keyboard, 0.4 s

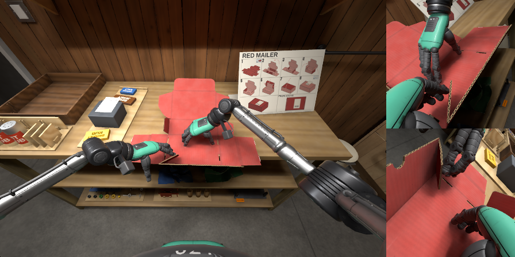R 25 524 402, 3 100 6, -100 3 -1, 96, tips 15 -12 123, 21 105 124, 4 107 125, -12 107 122, -28 104 102. L -116 493 276, 27 96 -9, -61 10 -78, 96, tips 15 12 123, 21 -109 123, 4 -107 125, -13 -107 122, -27 -101 104. Base. Head 0 45. Camera 1402, 0 73 68, 100 0 0

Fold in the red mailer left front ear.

R> x1 middle 0 -1 0 L> a17 r2 w10 q1 l3 index 1 2 1
